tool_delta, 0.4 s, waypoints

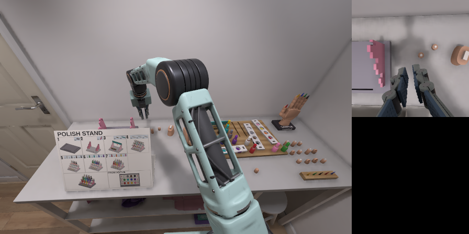R -184 524 632, -7 97 25, 96 -1 29, 12. Base. Head -2 40. Camera 714, 0 65 76, 100 0 0

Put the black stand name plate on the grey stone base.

R477648491512498452500
